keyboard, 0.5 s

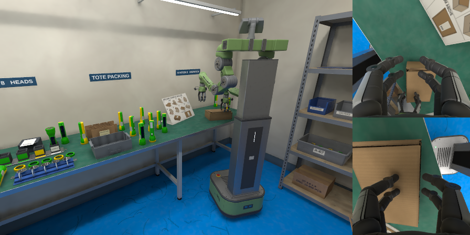R 543 544 1870, 0 100 4, 17 4 -98, 48, tips 18 -33 146, 18 31 146, -18 31 146, -18 -35 146. L 272 413 1825, 0 100 0, -18 0 98, 33, tips 19 25 147, 18 -25 147, -18 -24 147, -18 24 147. Base. Camera 654, 0 32 95, 100 1 0

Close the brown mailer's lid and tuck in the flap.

R> d1 f7 s5 k4 l1 z12 thumb 0 -6 1 index 0 9 1 middle 0 9 1 ring 0 -11 1 L> s1
